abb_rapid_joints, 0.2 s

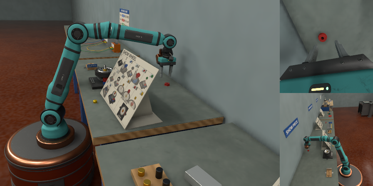R joints -33 16 82 0 82 -107, 701 412 72, -1 0 -100, -64 -77 1, 55. Base. Camera 1177 -897 535, -41 82 -40, 88 47 4
MoveAbsJ [-32.8,16.3,82.4,0.1,81.6,-107.4], vmax, fine, tool0;
g_MoveTo 55.4;
Set_base [0.0,0.0,0.0];

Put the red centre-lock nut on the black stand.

MoveAbsJ [-32.7,17.6,83.2,0.3,78.9,-108.0], vmax, fine, tool0;
Set_base [-0.1,0.1,0.0];
